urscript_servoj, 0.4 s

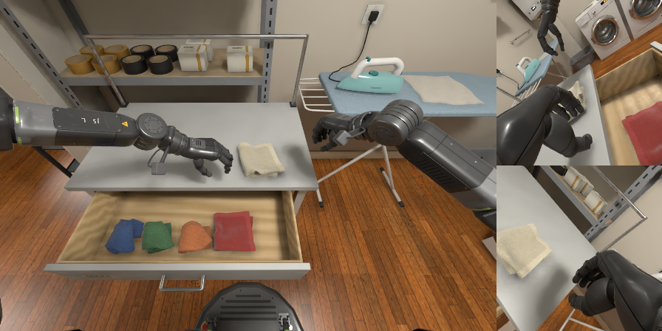R joints 51 56 -46 112 54 -62 24, 518 -224 964, 16 7 -98, 90 39 17, 18, tips 15 31 125, 21 63 126, 4 63 125, -13 63 122, -27 65 109. L joints 108 42 -132 101 -24 22 106, 455 94 907, 4 -20 -98, -19 96 -20, 40, tips 15 -20 124, 21 -74 125, 4 -75 125, -13 -74 122, -28 -76 109. Torso joints 299. Base. Head 0 49. Camera 88 0 1385, 63 0 -77, 0 -100 0
servoj([0.8968, 0.9747, -0.7973, 1.9630, 0.9481, -1.0875, 0.4259]) # right
rq_move(208) # right
set_thumb([0.015, 0.031, 0.125]) # right
set_index([0.021, 0.063, 0.126]) # right
set_middle([0.004, 0.063, 0.125]) # right
set_ring([-0.013, 0.063, 0.122]) # right
set_little([-0.027, 0.065, 0.109]) # right
servoj([1.8875, 0.7260, -2.2985, 1.7631, -0.4190, 0.3902, 1.8425]) # left
rq_move(149) # left
set_thumb([0.015, -0.020, 0.124]) # left
set_index([0.021, -0.074, 0.125]) # left
set_middle([0.004, -0.075, 0.125]) # left
set_ring([-0.013, -0.074, 0.122]) # left
set_little([-0.028, -0.076, 0.109]) # left
set_torso([0.299])
set_base([0.000, 0.000, 0.0000])
set_head([-0.0014, 0.8486])

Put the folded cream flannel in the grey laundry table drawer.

servoj([0.8141, 1.1644, -0.7268, 1.9562, 1.1541, -0.9168, 0.2377]) # right
rq_move(209) # right
set_ring([-0.012, 0.064, 0.122]) # right
set_little([-0.028, 0.066, 0.109]) # right
servoj([1.8324, 0.6086, -2.2457, 1.5904, -0.3756, 0.4178, 1.8638]) # left
set_index([0.021, -0.075, 0.125]) # left
set_little([-0.027, -0.076, 0.109]) # left
set_base([0.000, 0.000, -0.0001])
